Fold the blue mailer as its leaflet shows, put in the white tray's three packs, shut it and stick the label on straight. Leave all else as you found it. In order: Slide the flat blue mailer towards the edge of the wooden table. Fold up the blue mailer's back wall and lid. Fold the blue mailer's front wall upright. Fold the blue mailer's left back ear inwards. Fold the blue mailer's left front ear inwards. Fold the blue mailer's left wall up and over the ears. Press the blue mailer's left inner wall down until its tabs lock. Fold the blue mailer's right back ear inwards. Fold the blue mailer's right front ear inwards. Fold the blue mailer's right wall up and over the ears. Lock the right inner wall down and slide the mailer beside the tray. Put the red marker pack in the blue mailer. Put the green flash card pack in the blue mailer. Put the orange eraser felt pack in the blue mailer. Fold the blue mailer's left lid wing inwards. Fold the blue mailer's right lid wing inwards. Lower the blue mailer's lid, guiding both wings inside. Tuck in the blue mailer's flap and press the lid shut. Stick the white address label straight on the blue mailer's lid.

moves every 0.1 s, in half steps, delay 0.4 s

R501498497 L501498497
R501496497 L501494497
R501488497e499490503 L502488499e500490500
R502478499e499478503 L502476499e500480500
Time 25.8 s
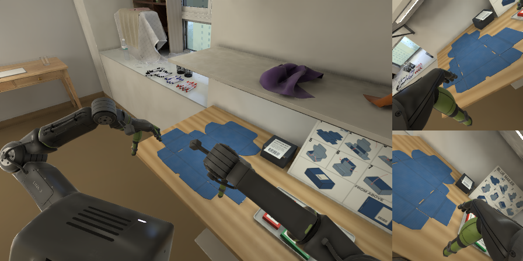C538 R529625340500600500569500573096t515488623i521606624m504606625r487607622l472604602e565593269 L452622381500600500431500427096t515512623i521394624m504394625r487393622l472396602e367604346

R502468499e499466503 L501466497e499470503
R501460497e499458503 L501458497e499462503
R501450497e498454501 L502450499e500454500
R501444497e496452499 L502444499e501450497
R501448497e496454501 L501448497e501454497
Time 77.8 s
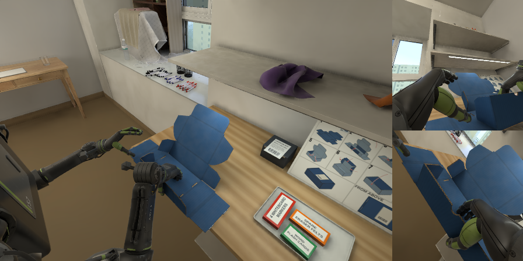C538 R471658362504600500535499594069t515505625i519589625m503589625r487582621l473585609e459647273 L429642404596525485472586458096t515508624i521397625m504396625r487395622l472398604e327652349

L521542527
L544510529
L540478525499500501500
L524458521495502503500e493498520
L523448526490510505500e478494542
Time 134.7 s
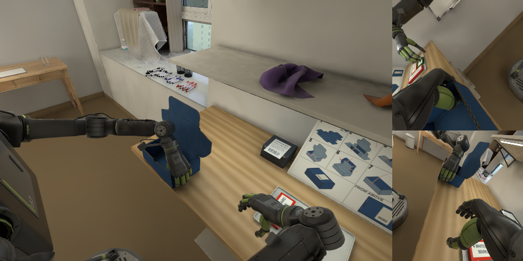C538 R542642318487599506453489588065t515507624i521587625m504587625r487588622l473588610e499603259 L480656363499600501447498585004t516462624i520442625m504444623r488444620l472445609e397612397

hold
R496496499500500500500
hold
hold
R494496500 L496498502
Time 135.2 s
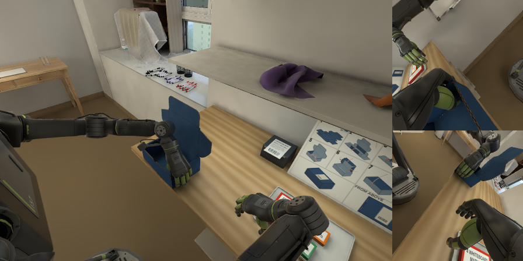C538 R543647320506600506434500575065t515507624i521587625m504587625r487588622l473588610e498604259 L480656363499600501447498585004t516462624i520442625m504444623r488444620l472445609e397612397

L495498503
R496496499
R496496499
hold
Lt502475489i500515495m500509495r500501500
B504498501
B513492503
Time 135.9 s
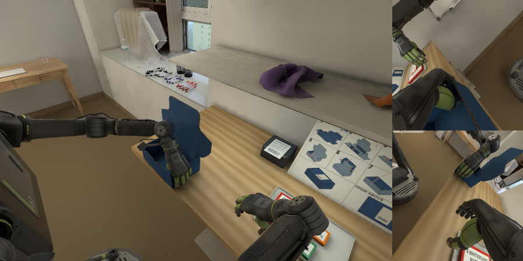C538 R543646319506600506434500575065t515507624i521587625m504587625r487588622l473588610e498604259 L480656363499600501447498585004t515462623i520442625m504444623r488445620l472445609e397612398

B525484506
B536478509
B542476510
B542475510
B537478509
L489492497 B528483507
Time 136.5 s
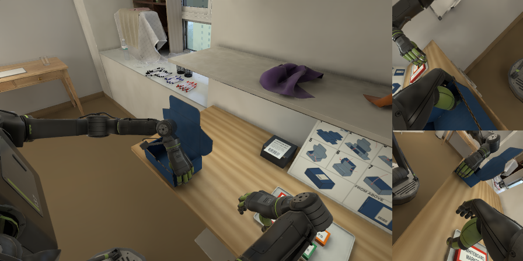C538 R548645322507600506433500574065t515507624i521587625m504587625r487588622l473588610e505604262 L484655365499600501446499584004t515462624i522442626m504445623r488446620l472445609e402612399

B515491504
hold
hold
hold
hold
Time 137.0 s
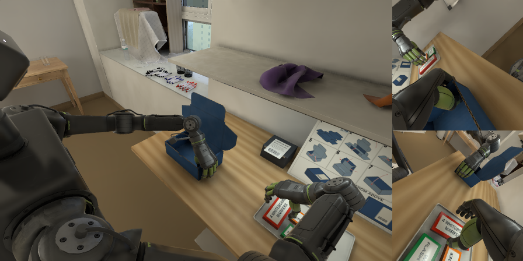C538 R573647333505600506430500572065t515507624i521587625m504587625r487588622l473588610e530604270 L508656374498600501443498582004t515462624i522442626m504445623r488445620l472445609e422612405

hold
hold
hold
hold
hold
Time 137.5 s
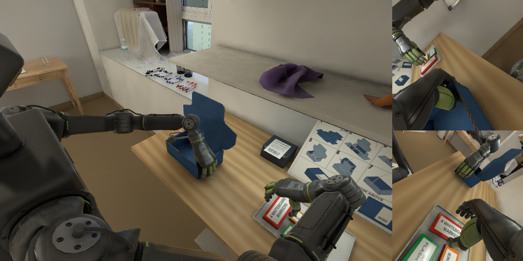C538 R572646333506600506430500572065t515507624i521587625m504587625r487588622l473588610e530604271 L506655374499600501443498582004t515462624i522443626m504444623r488445620l472445609e422612405

hold
R496498499 L497508500
L499518499t502480492i499510496m501507496
R496496499 L497514500t501493498i500504499m500502499
Lt500501500i500499500m500499500r500499500l500499500
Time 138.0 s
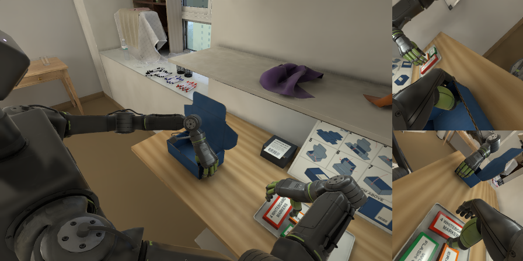C538 R572646333506600506430500572065t515507624i521587625m504587625r487588622l473588610e531604271 L507656374499600501443498582004t515462624i522443626m504444623r488445620l472445609e423612405

Lt500503500i500497500m500497500r500497500l500496500
Lt500505500i500495500m500495500r500494500l500494500
Lt500514500i500488500m500490501r500491500l499488500
L497498500t500513500m500488502r500490501l498486500
Lt500508500i499493500m500492502r500490501l500489500
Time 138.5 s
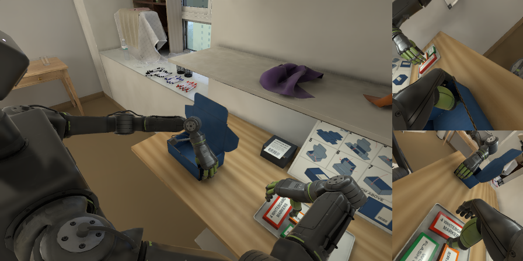C538 R572646333506600506430500572065t515507624i521587625m504587625r487588622l473588610e531604270 L507658374499600501443498582006t515464624i522442626m504444623r488445620l472445609e423613404

Lt500502500l501494500
hold
L499496499
L501494496
L504490493
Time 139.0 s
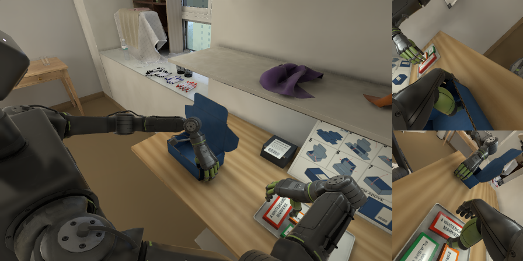C538 R572646333506600506430500572065t515507624i521587625m504587625r487588622l473588610e531604270 L507659374499600501443498582032t515477624i522430626m504431625r488433621l471429609e422613404

L504490493
L503488494
L500472497
L497450497
L496426499
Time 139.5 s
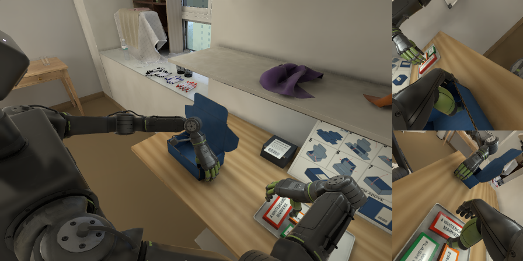C538 R572646333506600506430500572065t515507624i521587625m504587625r487588622l473588610e531604270 L508658373499600501443498582033t515477624i521429626m504430625r488429621l472427609e423613404

L490412504499498499500
L472420526494488494500
L448438550489478489500
L427464571484468482500e387518555
L413482583481462479500
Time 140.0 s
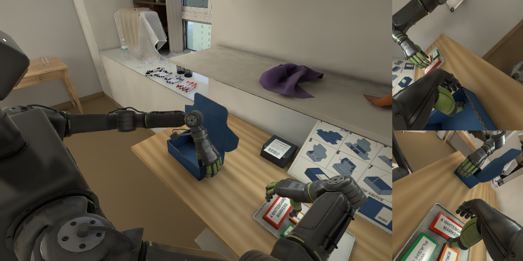C538 R572646333506600506430500572065t515507624i521587625m504587625r487588622l473588610e531604270 L509648372499600501443498582033t515477624i521429626m504430625r488429621l472427609e425609405

L410490586481462479500
L414492584481460479500t500505500i500495500m500494500r500494500l500494500
L427492580480458483500t500514500i500486500m500486500r500487500l501488500
L441494577479456485500t500513500r500487500
L457496575476452487500
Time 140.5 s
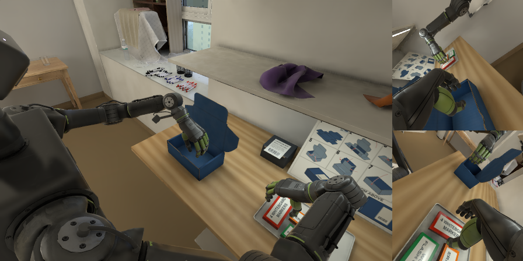C538 R572646333506600506430500572065t515507624i521587625m504587625r487588622l473588610e531604270 L495634387512599492427515566032t515477624i521429626m504430625r488429621l472427609e402610417

L468498575473450490500m500497500l500497500
L478500571472448492500l499497500
L484500565472448495500
L488498561472448495500
L488498558472446495500
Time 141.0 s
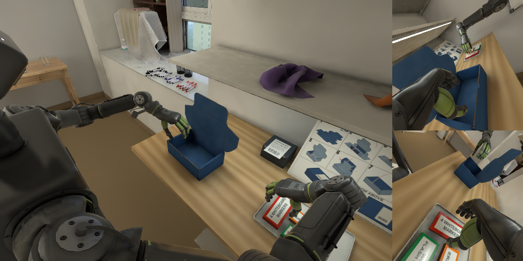C538 R572646333506600506430500572065t515507624i521587625m504587625r487588622l473588610e531604270 L478632408534593483411537527058t515490624i521416626m504417625r487416621l473416609e368614418

L488498555470446493500
L489500554470446493500
L488500555472446495500
L488498555472446495500
L489498554470446493500
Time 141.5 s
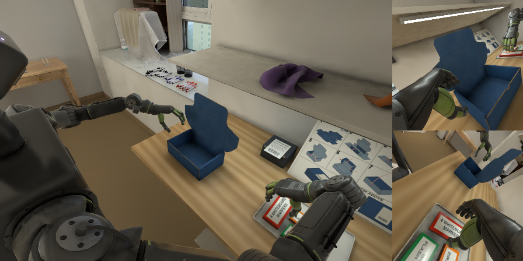C538 R572646333506600506430500572065t515507624i521587625m504587625r487588622l473588610e531604271 L474632427549585480415543470060t515491624i521416626m504416625r487415621l472413609e356614415

L489500554470446493500
L489500557469446495500
L489498559469446495500
L489498559470446493500e551526491
L489500559472448495500
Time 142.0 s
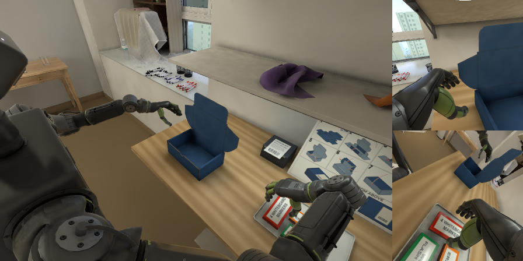C538 R572646333506600506430500572065t515507624i521587625m504587625r487588622l473588610e531604271 L472631442563576486445532423060t515491624i521416626m504416625r487415621l472413609e356621410

L491498552476456496500
L493498541480466497500
L495496523490480499500
L497498506
hold
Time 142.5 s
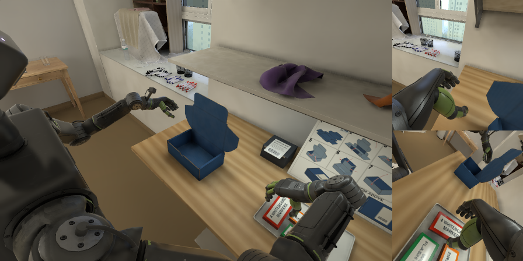C538 R572646333506600506430500572065t515507624i521587625m504587625r487588622l473588610e531604271 L469631459571570500491509401060t515491624i521416626m504416625r487415621l472413609e367630406

hold
hold
hold
R500498500 L501498499
hold
R499498499 L499498499
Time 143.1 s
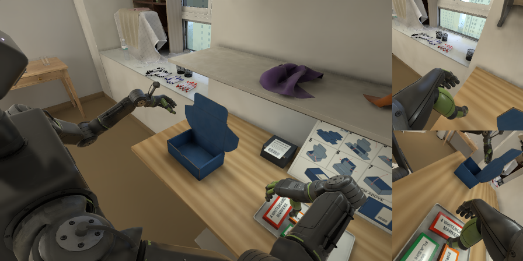C538 R572646333506600506430500572065t515507624i521587625m504587625r487588622l473588610e531604270 L469631465572569506508500400060t515491624i521416626m504416625r487415621l472413609e373631406

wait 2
R497500500
R499504501
R499508501
R500508500
R500510500
R497508500
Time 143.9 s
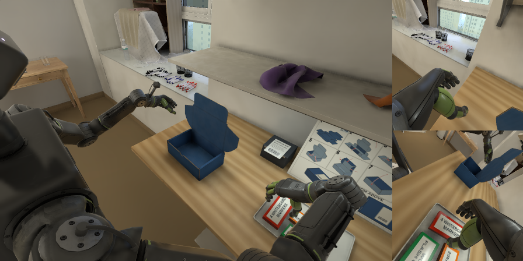C538 R572647333506600506430500572065t515507624i521587625m504587625r487588622l473588610e531604271 L469631465572569506508500400060t515491624i521416626m504416625r487415621l472413609e374631406

R496508499
R499508499501500499500
R499510499
R499510499
R499508499
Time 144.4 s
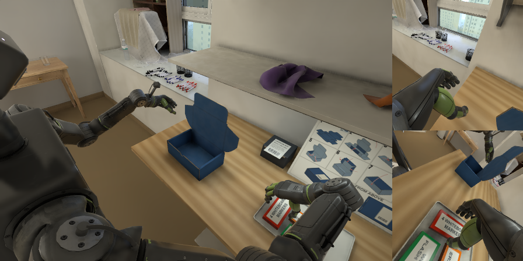C538 R573650334506600506430500572065t515507624i521587625m504587625r487588622l473588610e530604272 L469631465572569506508500400060t515491624i521416626m504416625r487415621l472413609e373631406

R496508499
R496510499
R497508500
R497508500
R499508499
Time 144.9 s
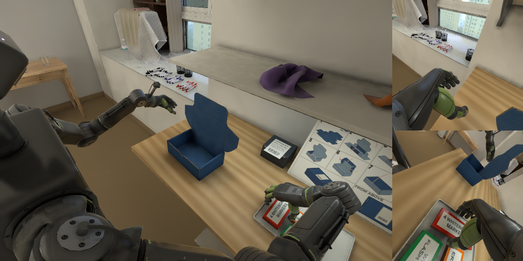C538 R573653334506600506430500572065t515507624i521587625m504587625r487588622l473588610e530605272 L469631465572569506508500400060t515491624i521416626m504416625r487415621l472413609e373631406

R499508499t500505500i500494500m500495500r500495500l500498500
R497506500l500498500
Rt500505500i500494500m500495500r500495500l500499499
R497500497t500504500i500497500m500495500r500495500l499502499
Rm500499500r500494500l499496498
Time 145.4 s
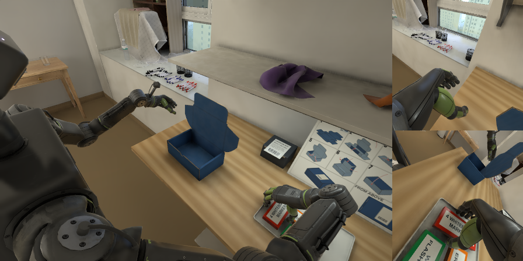C538 R573656334506600506430500572065t515507624i521587625m504587625r487588622l473588610e529607273 L469631465572569506508500400060t515491624i521416626m504416625r487415621l472413609e373631406

R499500499t501509500i500496500m500499500
Rt501515499i500493500m500498500r500499500l499497498
Rr500499500
Rt501516498i500492499m500496499l500499500
Ri500491499l500498500
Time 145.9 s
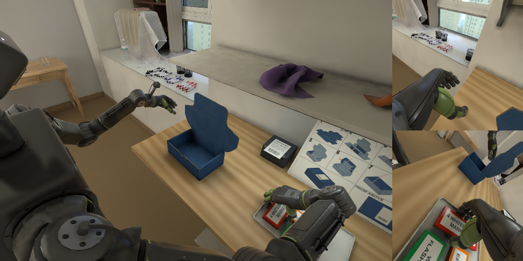C538 R573657334506600506430500571055t515511624i521581625m504581625r487580622l473580611e529607273 L469631465572569506508500400060t515491624i521416626m504416625r487415621l472413609e373631406

Rr501498500
R497492500t501514498
R497468500
R493444504500504500500t500513499i499492500m500497500
R477430511500514500500t500512499i499493500
R455434520500530500500
R434452533500546500500t500511499i500493499
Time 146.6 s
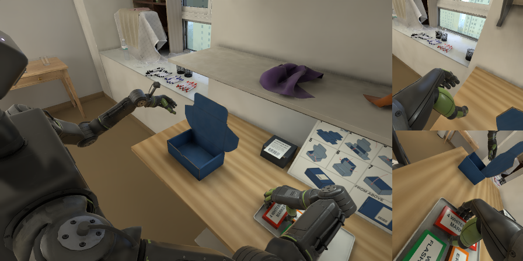C538 R573656334506600506430500571053t515513624i521580625m504581625r488581622l473577609e529607273 L469631465572569506508500400060t515491624i521416626m504416625r487415621l472413609e374631406

R417470542500556500500
R408476547500562500500t500510499e487514451
R407476549500564500500i500494499e490510468
R406476550501566501500r500498500
R406476550501566501500
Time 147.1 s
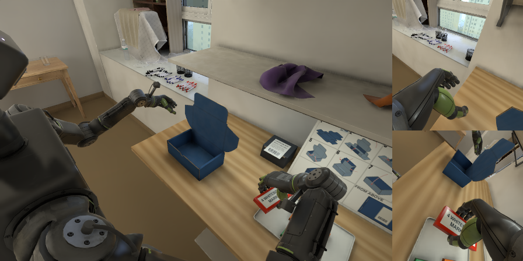C538 R562642340508600504452501587053t515513624i521580626m504581625r488581622l473577609e529608263 L469631465572569506508500400060t515491624i521416626m504416625r487415621l472413609e373631406

R404476554501564501500i500494500
R407476560503562500500
R411480570503558500500
R416486580500550500500
R424492588500538500500
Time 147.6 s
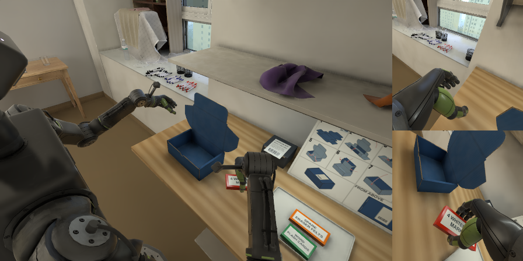C538 R537636353509600498510501600053t515512624i521580625m504581625r488581622l473577609e526612257 L469631465572569506508500400060t515491624i521416626m504416625r487415621l472413609e374631406

R430496594500530500500
R434498595500528500500
R434498595501526499500e456478616
R434500595501524499500e468446606
R440504592501522499500e471432598
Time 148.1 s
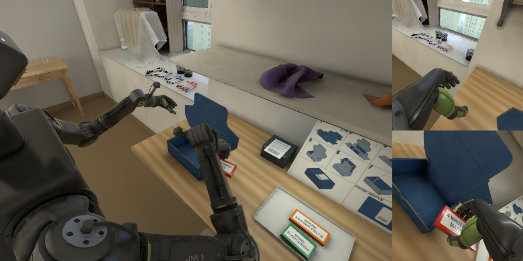C538 R515633374507600495553500585053t515512624i521580625m504581625r488581622l473577609e521618287 L469631465572569506508500400060t515491624i521416626m504416625r487415621l472413609e374631406

R450520580503520500500e458458580
R461542557501516501500e450496554
R478564528501508501500e463520523
R494576506
R501566496t499510499
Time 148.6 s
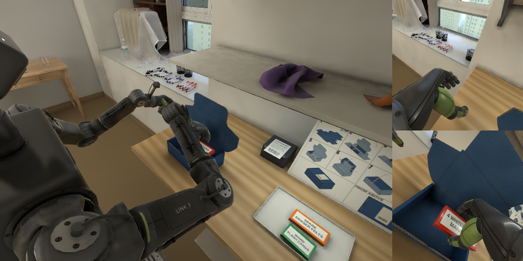C538 R498634401507600493571500570053t515512624i521580625m504581625r488581622l473577609e511609318 L469632465572569506508500400060t515491624i521416626m504416625r487415621l472413609e374631406

R501552493
R499542496
R499534499
R499518499
R500502497
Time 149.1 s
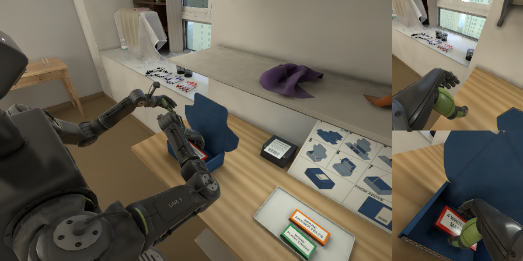C538 R494651407506600493575500566053t515512624i521580625m504581625r488581622l473577609e503613323 L469631465572569506508500400060t515491624i521416626m504416625r487415621l472413609e374631406

hold
hold
hold
hold
R501498496
R503498494
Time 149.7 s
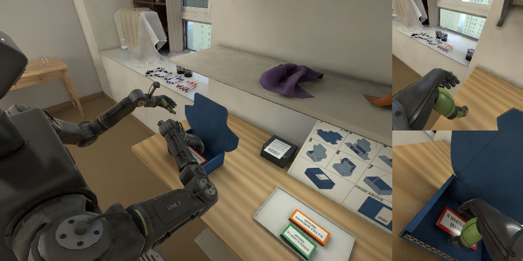C538 R493657407506600494575500566053t515512624i521580625m504581625r488581622l473577609e502617322 L469631465572569506508500400060t515491624i521416626m504416625r487415621l472413609e374631406

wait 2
Rr499499499
R500500497t500505500i500497500m500499500r500499500
Rt500499500i500501500m500501500r501500500
Rt500498500i500503500m500503500r501502500l500503500
Rt500496500i500505500m500505500r500505500l500505500
Rt500493500i500508500m500507500r500509500l500513500
Rl500509500
Rt500497500i500505500r500504500
Ri500501500l500502499
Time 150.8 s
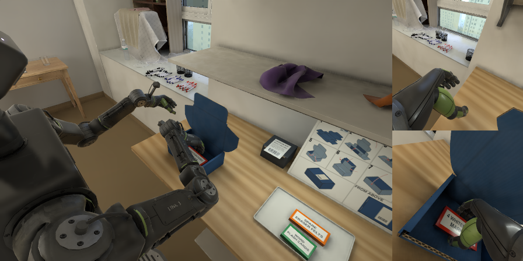C538 R494657407506600494575500566056t515510624i521582626m504582625r488581622l473578609e502617321 L469631465572569506508500400060t515491624i521416626m504416625r487415621l472413609e374631406

R500482497
R500460497
R500430497
R500406497t501499500i500501500m500502500r500501500l499505498e513454521
R513410476500494500500t501487500i500512500m500514500r500511500l499514494
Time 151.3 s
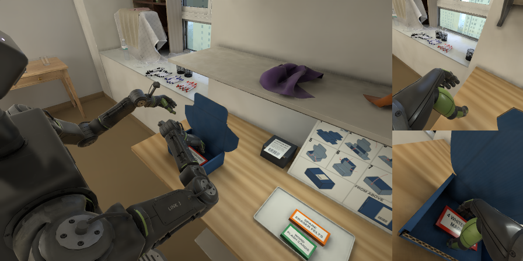C538 R494657407506600494575500566070t515504624i521590626m504589625r488590622l473587610e502617321 L469631465572569506508500400060t515491624i521416626m504416625r487415621l472413609e374631406

R533432443500486500500t500484499i500516499m500517500r500514500
R552460416499478501500t500487498
R561480403499472501500r500508499l499506497
R564492398500470500500l499505497
R561496398500470500500e558498375
